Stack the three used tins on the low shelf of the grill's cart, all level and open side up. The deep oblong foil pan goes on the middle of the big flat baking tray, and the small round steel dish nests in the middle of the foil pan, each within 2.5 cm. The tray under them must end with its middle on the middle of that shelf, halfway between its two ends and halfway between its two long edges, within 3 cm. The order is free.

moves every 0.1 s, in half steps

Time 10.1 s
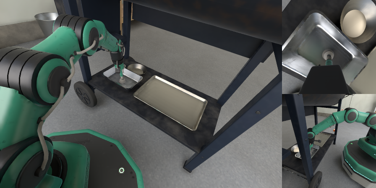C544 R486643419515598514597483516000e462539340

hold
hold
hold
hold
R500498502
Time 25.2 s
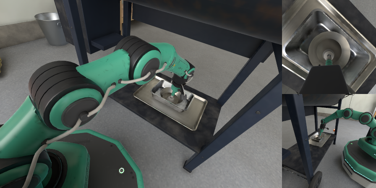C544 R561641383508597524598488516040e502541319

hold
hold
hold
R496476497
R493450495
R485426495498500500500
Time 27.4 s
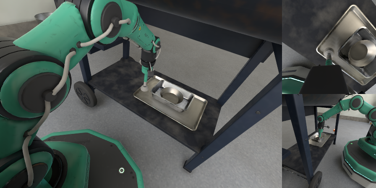C544 R519625387504600508598495517040e480520321

R500496498
hold
hold
R500498500
hold
R503510505
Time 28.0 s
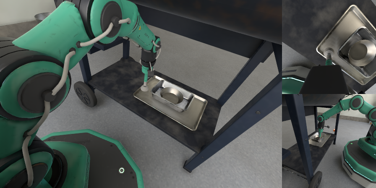C544 R519625386504600508598495517040e480520320

R508530514
R507550516
R506560511
R501556504
R500544500
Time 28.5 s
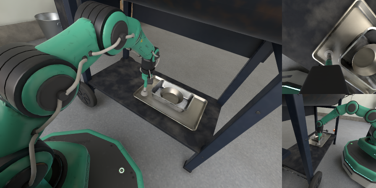C544 R520638389504600507598495517040e483528325

R500530500
R500526500
R500520500
hold
hold
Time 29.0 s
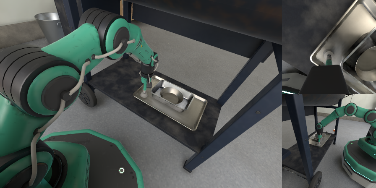C544 R521643389504600508598495517040e483531327

R500502498500500500460
hold
hold
hold
hold
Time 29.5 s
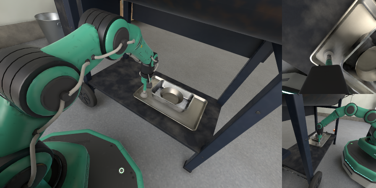C544 R520643389504600508598495517000e484532327

R500500500
hold
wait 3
R502502502
R501502504
hold
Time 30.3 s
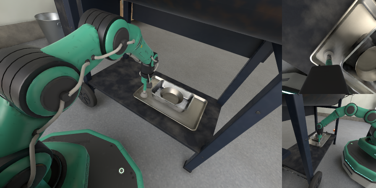C544 R521643389504600508598495517000e484532327

R500502502
hold
R495502503
R479502516
R457502532
R443502542
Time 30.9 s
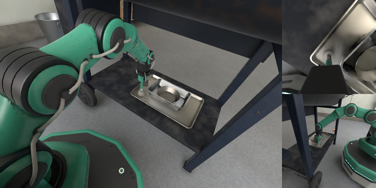C544 R515643393504600508599495516000e481532329

R436502545
R434502546
R436502547
R443502544
R452502536502498500530
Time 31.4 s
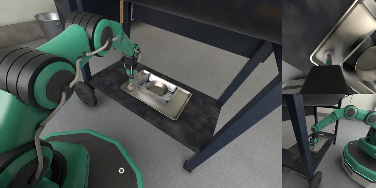C544 R499643405504600508599495516000e473535335

R471502521
R490502508
hold
hold
hold
hold
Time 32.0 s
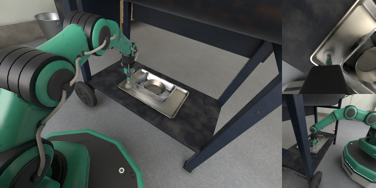C544 R496643407504600509598495517040e471535336

R500476498
R501448496502500500500
R500424498504500499500
R499416494505500497500
R485424475504500499500
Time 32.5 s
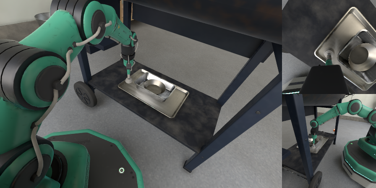C544 R496627406505599511598493517040e470526331

R467440451
R452464432498500502500
R446482422496500501500
R445494418494500501500
R446494420
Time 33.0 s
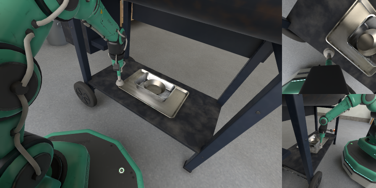C544 R483620387505599510598493517040e462510317

R454494432495500503500
R465494450
R481498474
R494500491
hold
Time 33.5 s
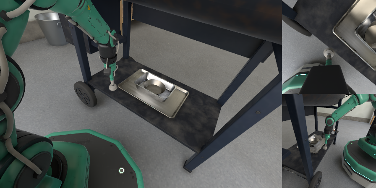C544 R476620378504600509598495517040e459505309

hold
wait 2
R500498500
R500496498
hold
hold
